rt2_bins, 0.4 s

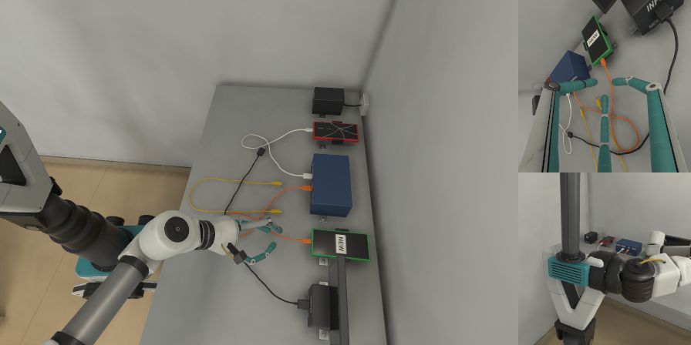R 702 -137 96, 69 21 -69, -66 -22 -72, 33, tips 0 -22 199, 20 11 199, -20 12 199. Base. Camera 685 -376 781, -2 54 -84, 100 -2 -3

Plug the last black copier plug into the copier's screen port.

0 110 203 127 127 131 183 206 128 128 128 128 128 128 128 128 128 128 128 128
